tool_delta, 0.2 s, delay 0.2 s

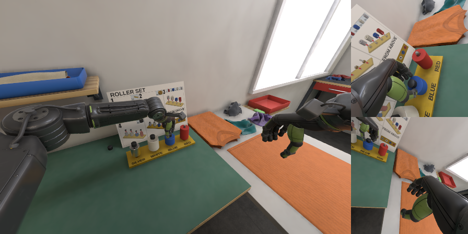R 300 264 267, 0 100 -1, -8 1 100, 49, tips 14 15 124, 21 79 125, 4 79 125, -13 80 122, -28 81 110. L -30 400 494, 0 100 1, -31 1 -95, 34, tips 15 -22 124, 21 -71 125, 4 -71 125, -13 -72 122, -28 -74 109. Base. Head 0 32. Camera 495, 0 52 85, 100 0 0

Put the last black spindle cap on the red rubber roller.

R500500500500500500501t500500500i500500500m500500500r500500500l500500500 L494506466500500499505t500502500i500498500m500498500r500499500l500498500 B500500500 E501500
